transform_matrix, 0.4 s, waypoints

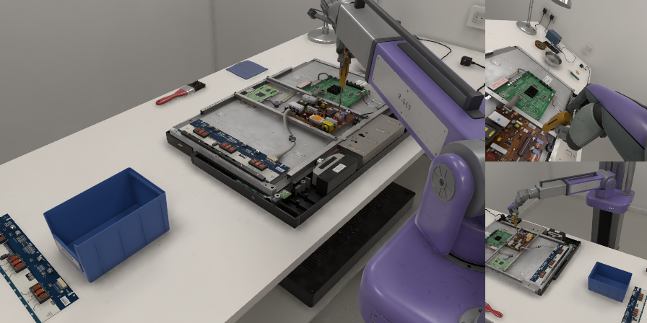R 616 -471 1045, 1 2 -100, -4 -100 -2, 2, tips 16 31 121, 16 63 122, 7 32 70, -8 29 65, -17 31 57. Camera -45 626 1596, 57 -56 -59, -71 -70 -2
matrix: 0.999 -0.035 0.009 0.616 -0.035 -0.999 0.023 -0.471 0.009 -0.023 -1.000 1.045; gripper: 0.002; thumb: 0.016 0.031 0.121; index: 0.016 0.063 0.122; middle: 0.007 0.032 0.070; ring: -0.008 0.029 0.065; little: -0.017 0.031 0.057

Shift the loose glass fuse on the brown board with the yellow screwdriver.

matrix: 0.999 -0.035 0.010 0.614 -0.036 -0.999 0.023 -0.471 0.009 -0.023 -1.000 1.045; gripper: 0.000; thumb: 0.019 0.061 0.107; index: 0.022 0.029 0.107; ring: -0.008 0.029 0.063; little: -0.016 0.031 0.058
